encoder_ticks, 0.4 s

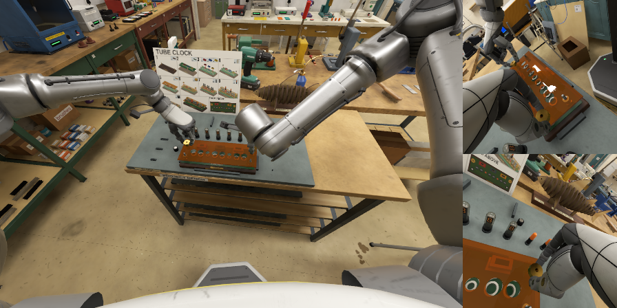R joints 105 46 -119 134 54 -79 148, 551 -122 86, 0 1 -100, 86 -51 -1, 10, tips 15 31 134, 17 67 135, 7 48 68, -11 47 60. L joints 81 57 -82 98 126 -59 -65, 601 141 86, 1 0 -100, 34 94 1, 8, tips 16 -34 134, 17 -68 135, 7 -48 68, -11 -46 61. Torso joints 720. Base. Head -4 50. Camera 133 -5 554, 64 -5 -77, -7 -100 0
3239,2571,699,3574,2664,1154,3737,10,15,31,134,17,67,135,7,48,68,-11,47,60,2971,2695,1121,3167,3480,1376,1306,8,16,-34,134,17,-68,135,7,-48,68,-11,-46,61,720,0,0,2048,2002,2614

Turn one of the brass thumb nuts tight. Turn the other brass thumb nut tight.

3247,2516,743,3528,2832,1084,3875,0,18,61,123,21,43,125,7,49,68,-11,46,60,2963,2634,1160,3077,3512,1208,1125,0,17,-50,128,20,-47,128,7,-48,68,-11,-46,61,720,0,0,2048,2002,2614
